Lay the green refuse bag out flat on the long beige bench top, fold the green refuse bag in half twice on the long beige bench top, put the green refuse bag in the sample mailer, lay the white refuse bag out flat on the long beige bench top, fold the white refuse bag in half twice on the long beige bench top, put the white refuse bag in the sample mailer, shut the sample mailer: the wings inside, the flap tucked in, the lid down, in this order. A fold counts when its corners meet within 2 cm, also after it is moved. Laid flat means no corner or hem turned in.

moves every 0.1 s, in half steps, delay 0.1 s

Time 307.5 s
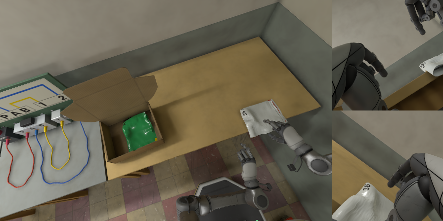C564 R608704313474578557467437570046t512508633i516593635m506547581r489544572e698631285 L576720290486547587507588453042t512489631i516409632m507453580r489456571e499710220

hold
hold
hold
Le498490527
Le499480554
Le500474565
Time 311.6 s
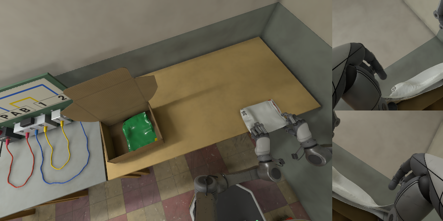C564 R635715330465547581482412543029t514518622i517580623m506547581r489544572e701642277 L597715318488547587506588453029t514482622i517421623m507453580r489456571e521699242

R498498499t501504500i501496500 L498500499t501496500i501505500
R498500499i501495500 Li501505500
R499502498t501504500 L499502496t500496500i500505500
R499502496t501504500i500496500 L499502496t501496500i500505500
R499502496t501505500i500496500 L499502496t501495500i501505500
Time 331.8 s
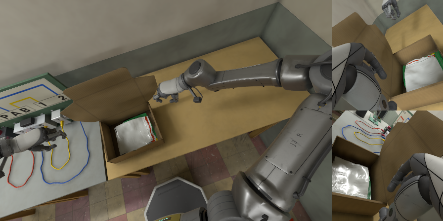C564 R480658336481598503402481506018t516527622i517574624m507547580r489543571e582573297 L365652292521597515422526442028t515480622i517419623m507453580r489457572e323596187

R428538455507532488500t500501500i500499500m500500499r500500501
R429540457505532487500t500500501m499500500r500500501
R434550461505532487500t500499501m500500501
R440560466505532487500
R446574473503532486500e389538558
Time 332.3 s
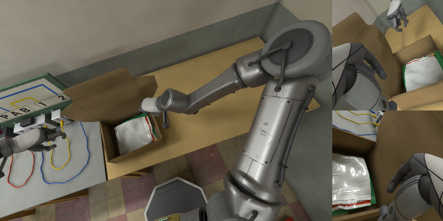C564 R461670325496599510406492534014t516530623i518572624m507547580r489543572e559567307 L365652292521597515422526442028t515480622i517419623m507453580r489457572e323596187

R453580477503530486500e404570559
R459584480503530486500i500499500e412586556
R462580481501528486500e404576542
R470566484502524490500e410556527
R477548489503518493500e435546518
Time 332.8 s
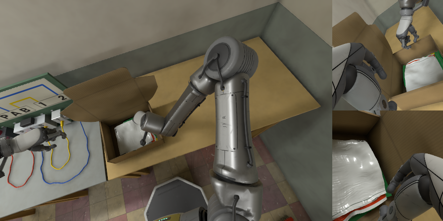C564 R451689321510599510417503556013t516530623i518572624m507547580r489543572e533582321 L365652292521597515422526442028t515480622i517419623m507453580r489457572e323596187

R488526493e468532511
Re490516505
hold
R504498500500500500500
hold
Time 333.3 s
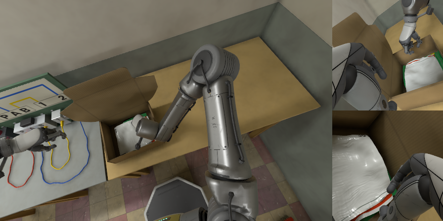C564 R448696319515598510422505562013t516530623i518572624m507547580r489543572e525588323 L365652292521597515422526442028t515480622i517419623m507453580r489457572e323596187

hold
hold
hold
hold
R504500501
hold
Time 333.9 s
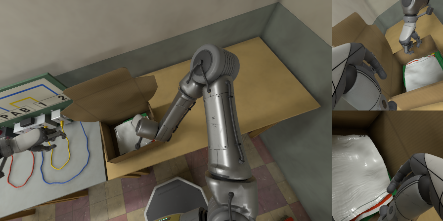C564 R448696319515598510422505562013t516530623i518572624m507547580r489543572e524588323 L365652292521597515422526442028t515480622i517419623m507453580r489457572e323596187

hold
hold
R510480502500494504500t500497500i500503500 L525506503495496502500t500496500i500503500
R519460505500488506500t499493500i499506500 L550514509492490505500t501495500i500505500
R530442512498480510500t499491500i499509500 L577520517486486508500t501495500
R535428514499476513500 L595524520483484511500
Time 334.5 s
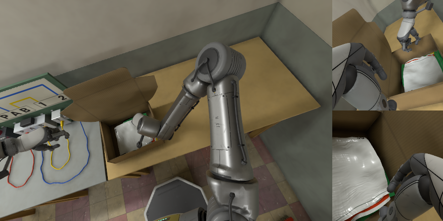C564 R449692320512599511419504559018t516527623i517575624m507547581r489543572e530586322 L369654293519597513424523439023t515477622i517422623m507453580r489457572e323596189

R537420516499472513500e597454465 L603528523482482512500t501488497i502512496m500500498r500500498
R537420516499472513500e591454458 L605530522483480511500t500499500i500501500m500500501r500500499
R538424517499472514500e593460455 L602532525482478508500m500500501r500500501
R544432519497472514500e587468452 L599534528481478503500r500500501
R551446524496474511500 L596538535481480499500
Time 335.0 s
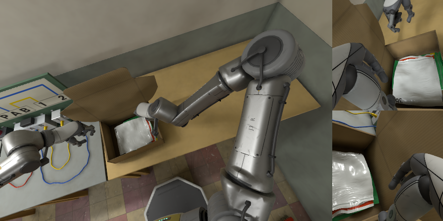C564 R458673325498599512408493537028t515521623i517581624m507547581r489543572e556575313 L394662299509600497434504425016t516472622i518427623m507453580r489457571e325596209

R556458526496476511500 L592540540483480495500e537526609
R558464527496476511500 L588542543481478493500
R560466528496476509500 L588544545482478491500
R558468527496476509500 L586544544482480491500
R556468526496476509500e528496477 L584546544480478490500
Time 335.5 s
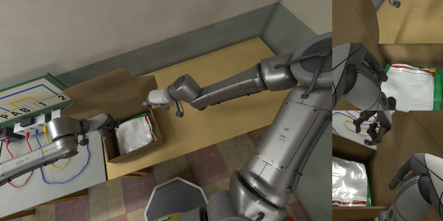C564 R470662331486599507403485517028t515521623i517581624m507547581r489543572e574569301 L417671308514597482448492415018t516474622i517425623m507453580r489457571e335603236

R558470527495476509500e530510484 L586544544480478490500
R559472525495476507500e528518489 L584546543482478491500
R551474522495478507500e524522494 L575554540481480493500
R540478518496484505500e517522500 L562564533481482493500
R523486511497490503500e509518504 L544578524481486495500
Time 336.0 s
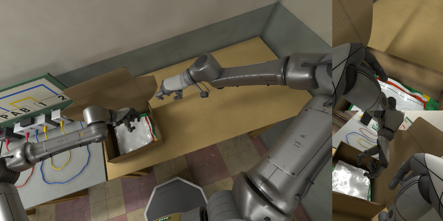C564 R486653338476597500403476494028t515520623i517581624m507547581r489543572e583572295 L442685320527590467465477409018t516474622i517425623m507453580r489457571e351615258

R507492503499494502500e502512507 L526588516480488496500
R501496498500498500500 L512584509484492498500
L507570503489494500500
L504554500
L501536498
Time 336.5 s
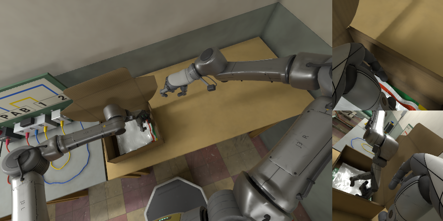C564 R490651340474597497404474490028t515520623i517581624m507547581r489543572e585574294 L449706324533583455473463411018t516474622i517425623m507453580r489457571e362628266

L499530497500500500500
L499528497
L499524497
L499516497
L499506497
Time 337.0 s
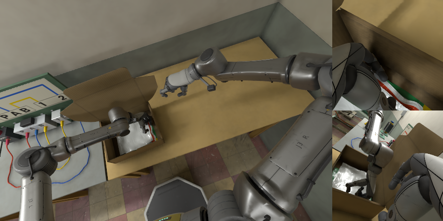C564 R490652340474597497404474490028t515520623i517581624m507547581r489543572e585574294 L450715325533582454473462411018t516474622i517425623m507453580r489457571e364634266

L499500497
hold
hold
R499498497
hold
R495498496 L496498499
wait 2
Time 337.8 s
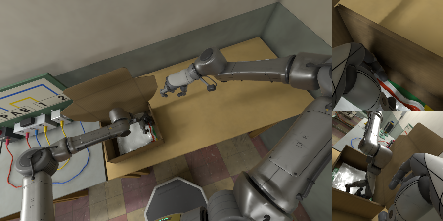C564 R490652340474597497404474490028t515520623i517581624m507547581r489543572e585574295 L450716325533583455473462411018t516474622i517425623m507453580r489457571e364635266

hold
L500498496
L498500495
L496500494e501496503
L494500493
L492500493
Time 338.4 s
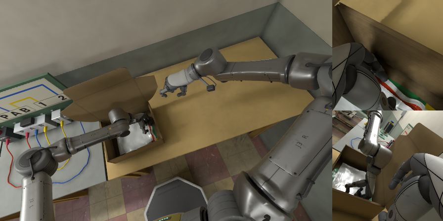C564 R489652340474597497404474490028t515520623i517581624m507547581r489543572e585574295 L449716324533583455473462411018t516474622i517425623m507453580r489457571e364635266

L491500490
L490498487
L488496487
L485494488
L487494489
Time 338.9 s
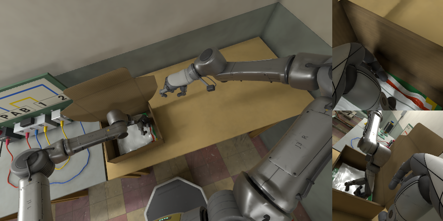C564 R489652340474597497404474490028t515520623i517581624m507547581r489543572e585574295 L447716322533583455473462411018t516474622i517425623m507453580r489457571e361634264

L489494489
L492494493
hold
hold
L500498496
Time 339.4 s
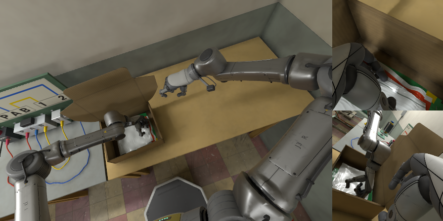C564 R489652340474597497404474490028t515520623i517581624m507547581r489543572e585574295 L444715321533583455473462411018t516474622i517425623m507453580r489457571e359633263

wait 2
L501500498
L503500499
L503502497
L503502497
L503502499
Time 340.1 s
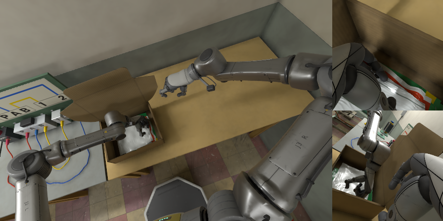C564 R489652340474597497404474490028t515520623i517581624m507547581r489543572e585574295 L445716321533583455473462411018t516474622i517425623m507453580r489457571e359634263

L504500500
L503500499
L503500499
L504500500
L508498501
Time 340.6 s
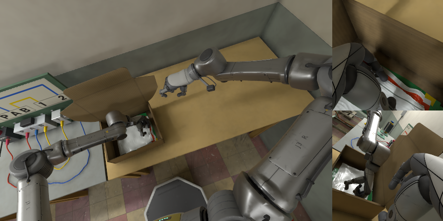C564 R489652340474597497404474490028t515520623i517581624m507547581r489543572e585574295 L446717321533583455473462411018t516474622i517425623m507453580r489457571e360634264

L510498502
L511498500
L509498499
L504498500
hold
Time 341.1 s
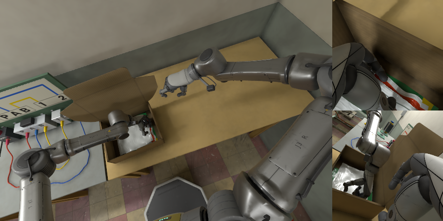C564 R489652340474597497404474490028t515520623i517581624m507547581r489543572e585574295 L449717322533583455473462411018t516474622i517425623m507453580r489457571e362635265

L501496498
hold
hold
L500496496
L500492496
L500490494504502501500
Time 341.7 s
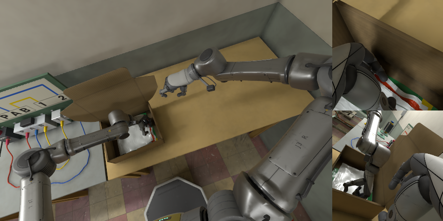C564 R489652340474597497404474490028t515520623i517581624m507547581r489543572e585574295 L449716322533583455473462411018t516474622i517425623m507453580r489457571e362635265

L502490494507506503500
L501492492514510503500
L501496492519514505500
L499500491524518509500
L499500491526520510500e495500496
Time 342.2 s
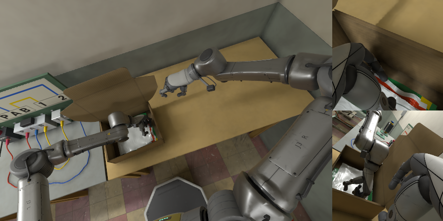C564 R489652340474597497404474490028t515520623i517581624m507547581r489543572e585574295 L449715321528588461468470410018t516474622i517425623m507453580r489457571e361634264

L499500491528520511500
L501500492528520511500
L500502489526522510500
L500504489527522508500
L499504491525518508500
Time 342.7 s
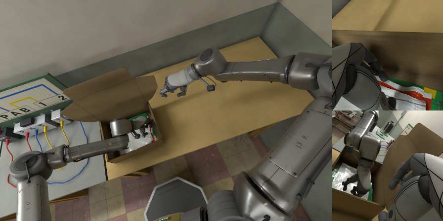C564 R489652340474597497404474490028t515520623i517581624m507547581r489543572e585574295 L449716321512597480453488413018t516474622i517425623m507453580r489457571e359636262

L498506493520514508500
L500508494513510505500
L500512494507506503500
L500512496
L499508497
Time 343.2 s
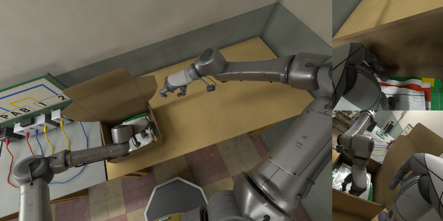C564 R489652340474597497404474490028t515520623i517581624m507547581r489543572e585574295 L448717320505600494444498417018t516474622i517425623m507453580r489457571e357642259

hold
L499500497
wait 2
L499500497
Lt500498500i500501500
L498500495t501495500i501505500
L496500494t501492500i501508500
